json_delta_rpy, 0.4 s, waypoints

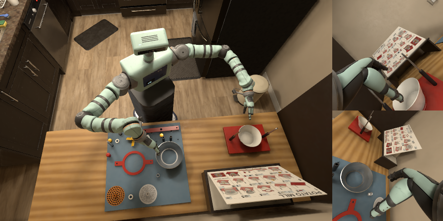R 507 -291 286, 3 -14 -99, 91 42 -4, 81, tips 13 -10 103, 18 89 104, 3 90 105. L 659 323 191, 52 -34 -78, -67 41 -62, 49, tips 13 2 106, 14 -83 106, 5 -37 74. Base. Camera 738 -340 1207, -35 24 -90, 57 82 -1

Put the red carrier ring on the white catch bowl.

{"right": {"position": {"x": 0.0, "y": 0.1, "z": 0.0}}, "left": {"position": {"x": -0.1, "y": 0.0, "z": 0.1}, "grip": 0.75, "thumb": {"thumb_x": 0.0, "thumb_y": 8.0, "thumb_z": -1.9}, "index": {"index_x": -1.5, "index_y": -6.2, "index_z": -2.3}, "middle": {"middle_x": 0.4, "middle_y": 0.3, "middle_z": -11.7}}}
